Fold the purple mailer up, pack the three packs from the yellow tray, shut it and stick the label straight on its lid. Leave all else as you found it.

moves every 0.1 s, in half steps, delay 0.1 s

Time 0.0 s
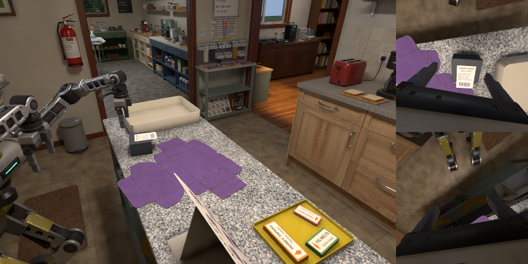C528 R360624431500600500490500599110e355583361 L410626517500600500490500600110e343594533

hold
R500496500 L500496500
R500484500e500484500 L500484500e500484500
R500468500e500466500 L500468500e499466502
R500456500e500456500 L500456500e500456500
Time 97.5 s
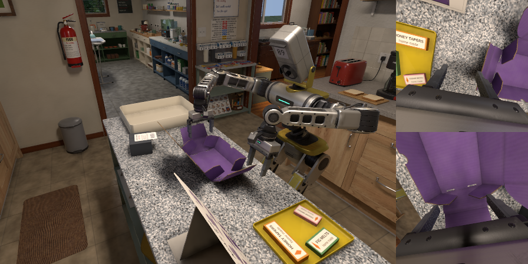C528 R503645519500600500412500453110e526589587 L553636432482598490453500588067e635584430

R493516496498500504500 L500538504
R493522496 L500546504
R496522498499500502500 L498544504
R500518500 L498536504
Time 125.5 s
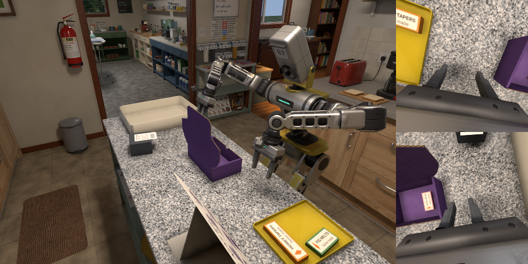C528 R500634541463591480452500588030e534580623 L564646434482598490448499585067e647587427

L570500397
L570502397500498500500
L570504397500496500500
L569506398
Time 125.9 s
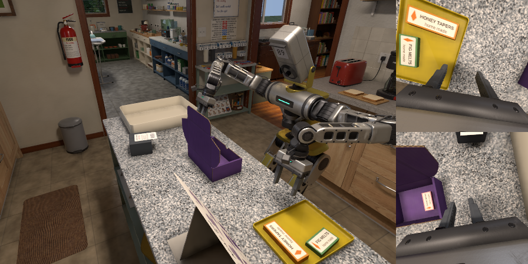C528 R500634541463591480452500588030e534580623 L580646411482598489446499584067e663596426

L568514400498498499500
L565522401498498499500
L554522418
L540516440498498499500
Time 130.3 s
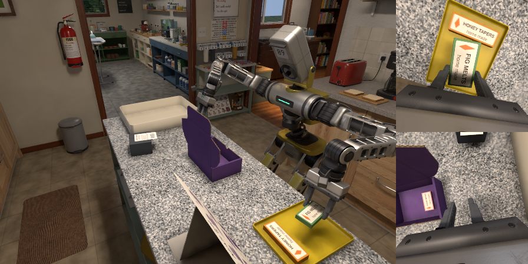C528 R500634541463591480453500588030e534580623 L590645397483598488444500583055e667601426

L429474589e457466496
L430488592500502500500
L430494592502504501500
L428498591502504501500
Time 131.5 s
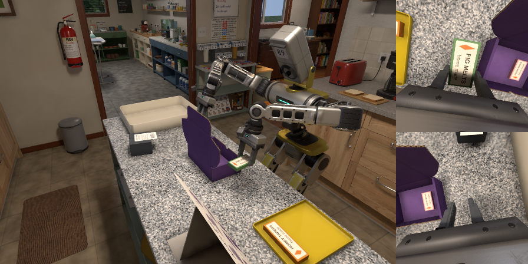C528 R500634541463591480453500588030e534580623 L543640458483598489450501586055e619583436

L428498591e417488556
L428498591501502503500e418494563
L431508588502504501500e424502564
L449542568
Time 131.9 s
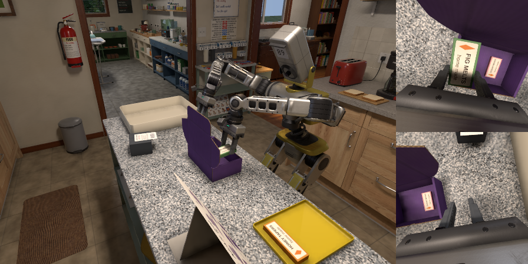C528 R500634541463591480453500588030e534580623 L527641478482598490452500588055e600582449

L466580543
L484606519
L495608504
L501578498
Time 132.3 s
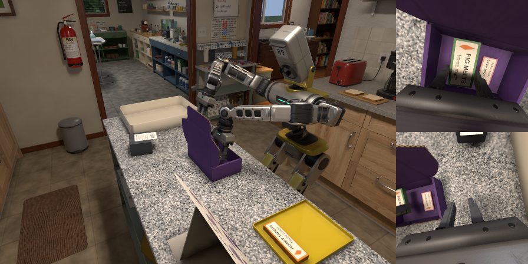C528 R500634541463591480453500588030e534580623 L522661484482598490452500588055e592591453

L501544498
L501524498
L501516498
L501508498
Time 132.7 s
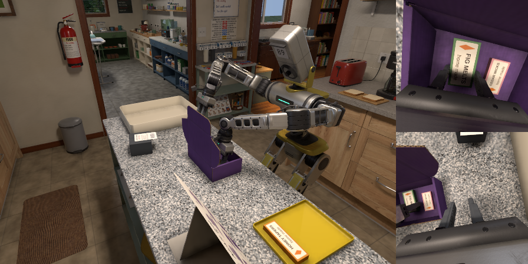C528 R500634541463591480453500588030e534580623 L522669484482598490452500588055e592595453

hold
L500500500
hold
L500500500500500500512
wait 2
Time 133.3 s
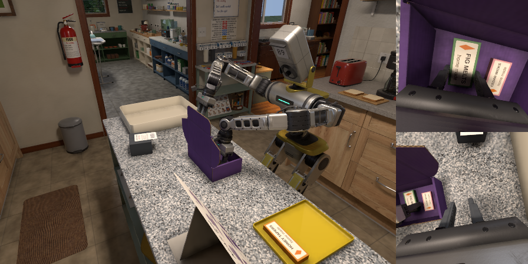C528 R500634541463591480453500588030e534580623 L522669484482598490452500588067e592595453

hold
L502498501
L505480503
L507458504
L511436506
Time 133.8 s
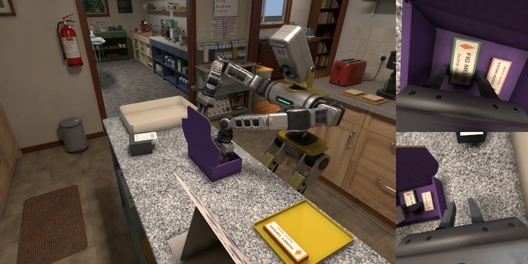C528 R500634541463591480453500588030e534580623 L523666484482598490452500588067e593593452

L515420510
L516414508e520450501
L521420499500496500500
L533450459501480498500
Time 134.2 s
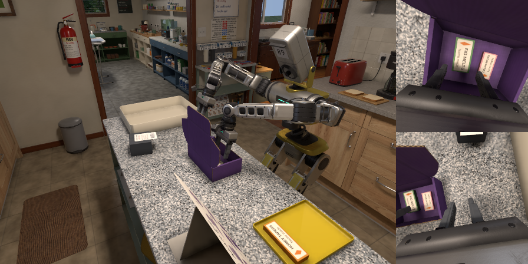C528 R500634541463591480453500588030e534580623 L526651485481598490452500588067e596585452

L545482413503462499500
L553498390503454499500
L556498389503452499500
L555498391504452497500
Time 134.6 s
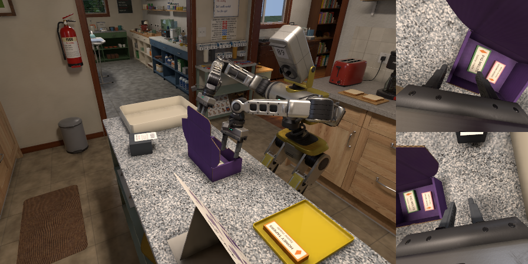C528 R500634541463591480452500588030e534580623 L537644467485598487429498571067e611582440

L553498390504452497500
L551498389501452498500e561502469
L549498388501454498500e556504475
L543502387503454499500e545510478
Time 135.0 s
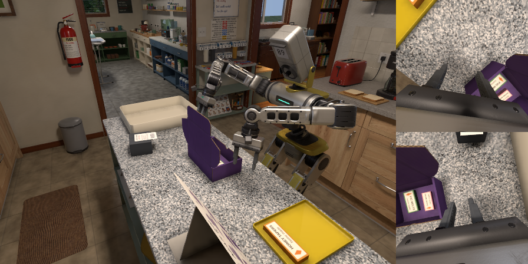C528 R500634541463591480452500588030e534580623 L548644442491598485409498541067e624583433

L536506383503454499500
L532506383501454498500
L532508383502454496500
L532508383503454499500
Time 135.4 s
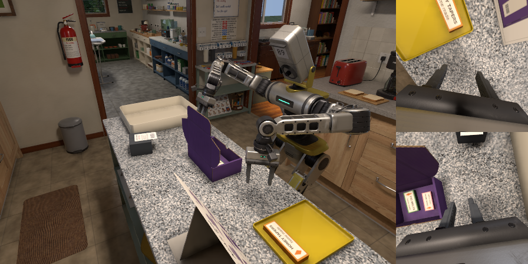C528 R500634541463591480453500588030e534580623 L556645417497599485400498506067e630587430

L531510385503454499500
L532514386501454498500
L533522393501456498500
L530522412500464500500
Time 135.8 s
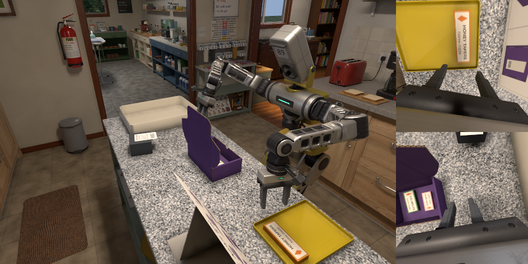C528 R500634541463591480453500588030e534580623 L564648391503599488404500471067e626592429

L524518436500474500500
L510510467498486499500
hold
hold
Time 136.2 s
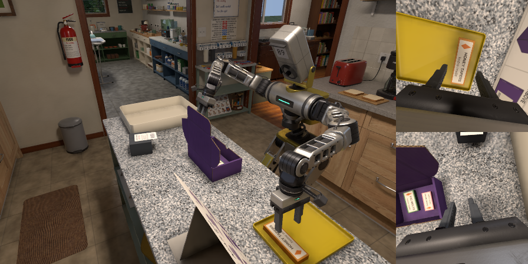C528 R500634541463591480453500588030e534580623 L568651380506599489411500455067e622596430

hold
L503528499500500500491
L504554500500498500500
L504566500
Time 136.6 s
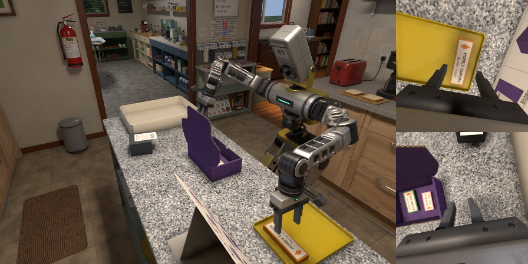C528 R500634541463591480453500588030e534580623 L569655380506599489411500455067e623598429

L502562501500498500500
L500550500
L500536500
L500520500
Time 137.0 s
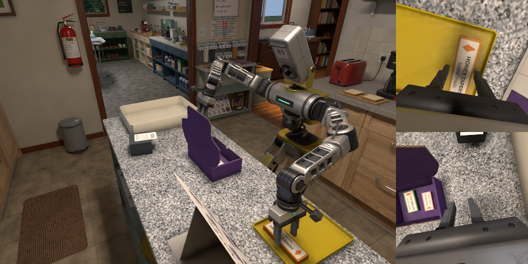C528 R500634541463591480453500588030e534580623 L569667380506599489411501454058e623603429

hold
hold
hold
L500498500500500500484
hold
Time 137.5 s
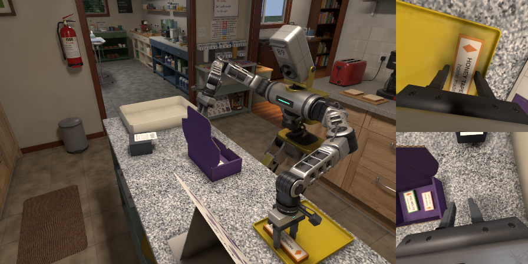C528 R500634541463591480453500588030e534580623 L569669380506599489411500454058e623603429

hold
hold
hold
L500500500500500500493
L500500500500500500504
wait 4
L500474500
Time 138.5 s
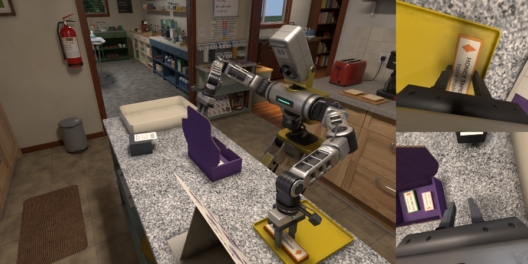C528 R500634541463591480453500588030e534580623 L569669380506599489411500454047e623603429

L498444504e505470503
L491420522e509454505
L480412546e510446507
L472418567e510452507
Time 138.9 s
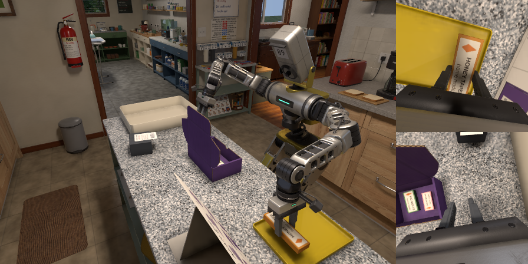C528 R500634541463591480453500588030e534580623 L567653385506599489411500454047e624594430

L466432582e504460509
L465454592e504470509
L467472602e500474509
L469486608502498501500e497476510
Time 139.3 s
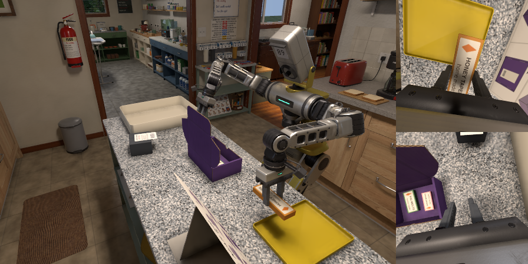C528 R500634541463591480453500588030e534580623 L559642405506599488411500454047e625587431

L471496611
L471498611
L470498609
L467498607
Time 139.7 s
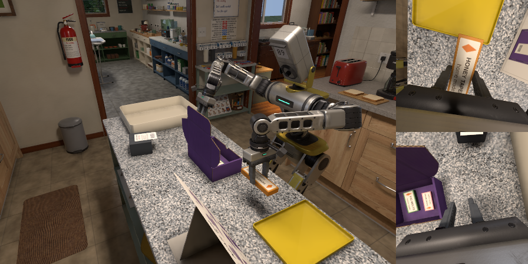C528 R500634541463591480453500588030e534580623 L553641429506599489412500453047e622583434

L461498606
L453498604
L446496600e435486547
L443496597e433488555
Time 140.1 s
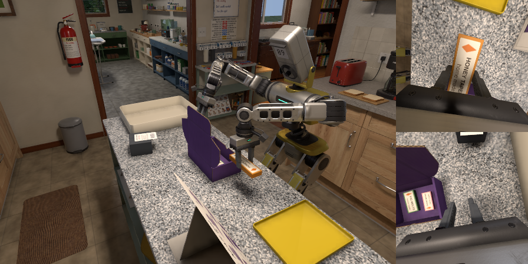C528 R500634541463591480453500588030e534580623 L543641452506599489412500453047e610580442

L441496596
L441496596
L440496597
L440498597
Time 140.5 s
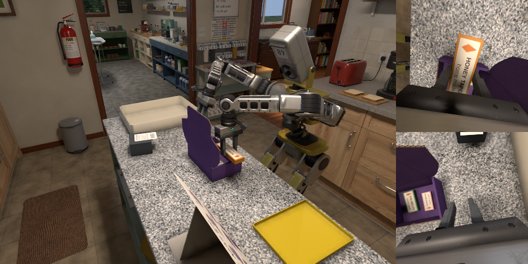C528 R500634541463591480453500588030e534580623 L531640471506599489412500453047e598580453

L444504595
L451528581
L460558563499498502500
L478588534
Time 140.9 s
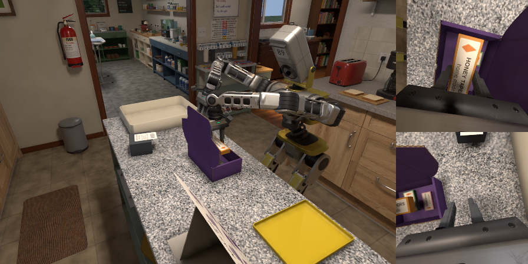C528 R500634541463591480453500588030e534580623 L519646491506599489412500452047e583587473

L494600511
L501576498
L501542498
L500524500
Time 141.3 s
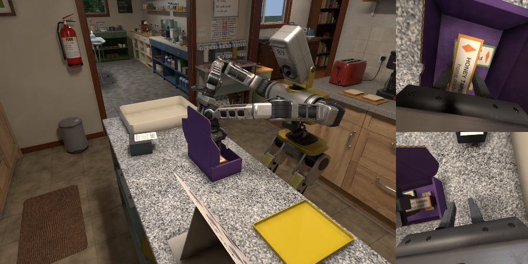C528 R500634541463591480452500588030e534580623 L518663493506599489412500452047e581594473

L500516500
L500508500
hold
hold
R500500500500500500522 L500502500502500501513
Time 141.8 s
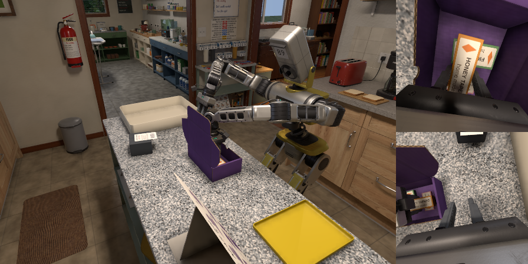C528 R500634541463591480453500588030e534580623 L518665493506599489412500452047e580596473

hold
hold
hold
L500490500
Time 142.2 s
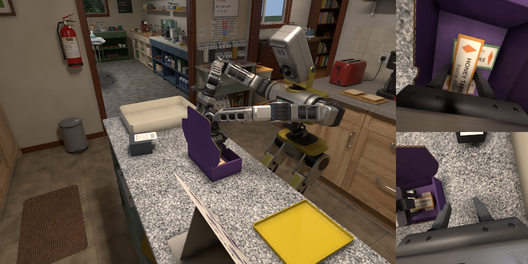C528 R500634541463591480453500588052e534580623 L518665493505599490412500452060e581596472

L499474502
L497454505
L496438507
L495428509
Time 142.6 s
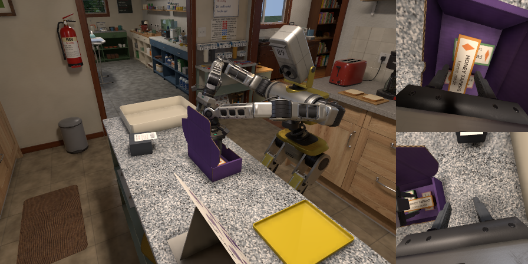C528 R500634541463591480453500588052e534580623 L517656494505599490412500452060e581591473

L495428509
R499488493492512485500 L505444491496518500500
R497466480479532458500 L522474466490548502500
R494450468472544438500 L534496448485566503500
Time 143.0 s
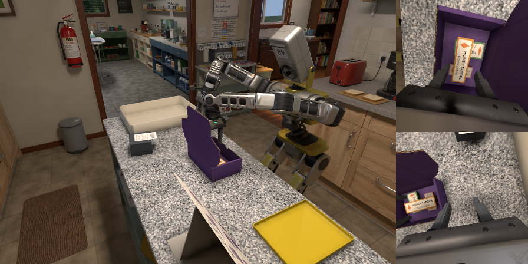C528 R499630540475594477464513592052e534580621 L519644491502599485405497468060e584585472

R494444463468548431500 L539502443484572505500
R494442463466548431500e488504471 L538500445485572503500
R493438465468548431500 L537498447485572503500
R491438461467548433500 L535500446484574505500e559480438
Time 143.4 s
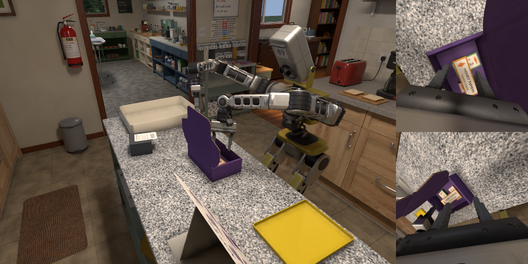C528 R498617532512589456514542590052e531581615 L527644479488596476403493523060e595579456

R486440457467548433500 L537500447485574503500
R476444447468548431500 L538498450485572503500
R464454431466548431500 L535500451485572503500
R458468429471544440500 L532502456487564504500
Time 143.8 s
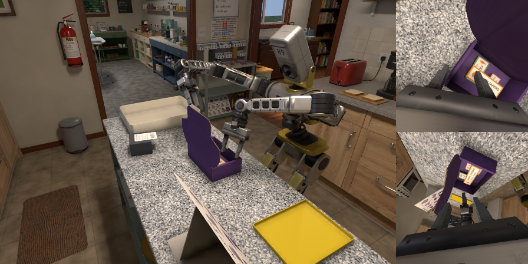C528 R493605520531562428566540564052e527587607 L535644468470592476431496572060e611578443

R460480438478534452500 L527500465489552503500
R473486457484522469500 L516498477492534503500
R488496480491510486500 L507500490496514500500
R496500498
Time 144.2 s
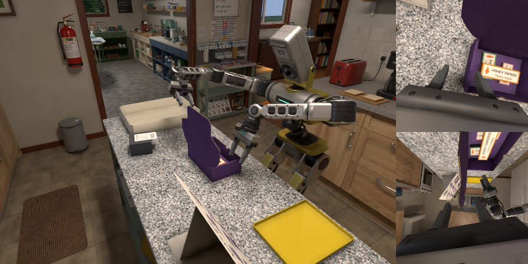C528 R487602510531545416584527546052e525591600 L539644462462590480453500588060e620580436

R499500502
hold
R503504490 L498506499500500500492
R510512476 L500516500
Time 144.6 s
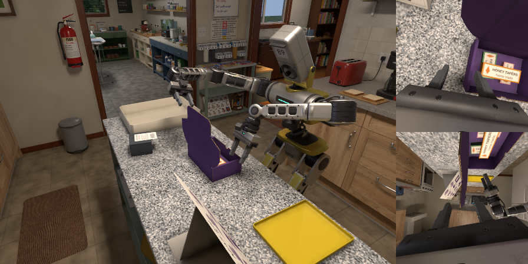C528 R487602510531545416584528546052e525591600 L539645463463590480453500588052e620580436

R513520466 L500526500
R515522463 L500528500e495504502
R513520466 L500524500
R510514476 L500518500
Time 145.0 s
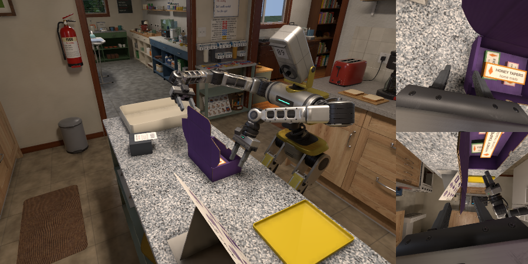C528 R490607502531545416584527546052e525593597 L539650463463590480453500588052e619581436

R507508483500502500500 L500512500
L500508500
hold
hold
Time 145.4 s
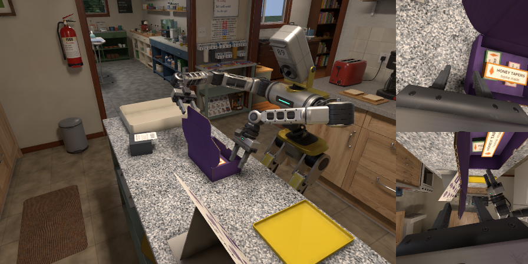C528 R491608500531545416585527546052e525593596 L539651463462590480453500588052e618582436

hold
hold
hold
R497500501
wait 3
R508504502500500500460
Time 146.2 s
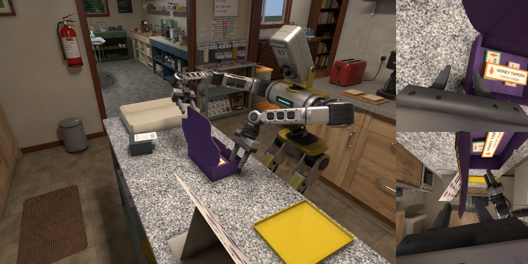C528 R490608500531545416585528545052e525593596 L539651463462590480453500588052e618582436

R516506508500500500460
R511504508500500500469
hold
hold
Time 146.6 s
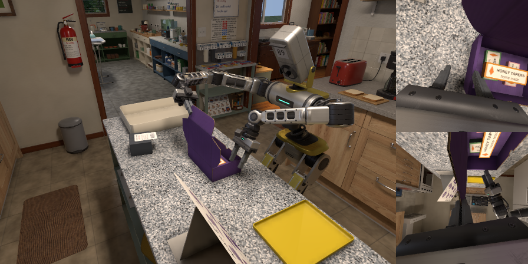C528 R493608501531545416585527546002e525593600 L539651463462590480453500588052e618582436

hold
hold
hold
R502502501492500516500
R507504504483500532500
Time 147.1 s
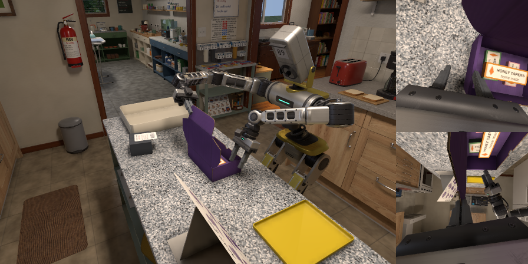C528 R493608501531545416584528546002e525594601 L539651463462590480453499588052e618582436

R510506507476502546500
R510510507469502559500
R510512507467500564500e509532565
R511514506468500562500
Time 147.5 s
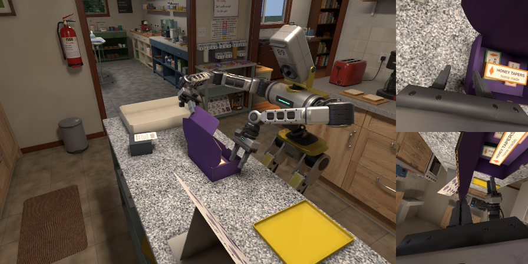C528 R496610503516536408567565536002e526599615 L539651463462590480453500588052e618582436

R511516506466500561500
R509516505466500561500
R505518503466500561500
R504518500467500559500
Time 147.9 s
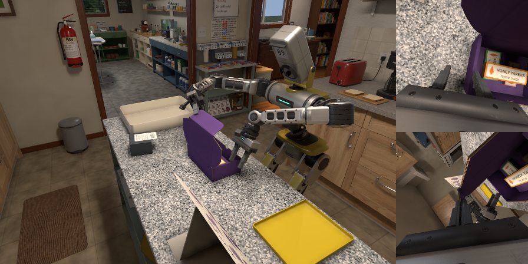C528 R498613504503515401528595515002e528613624 L539651463462590480453499588052e618582436

R503518499469500560500
R503518499468500562500
R499518497466500561500
R497518496467502559500
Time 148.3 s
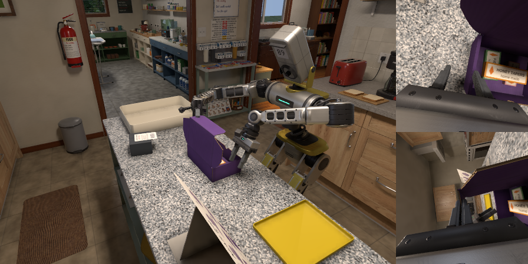C528 R499617505503491400482598491002e532636621 L539651463462590480453499588052e618582436

R495514497472502549500
R495510497479502536500
R496506498487502520500
hold
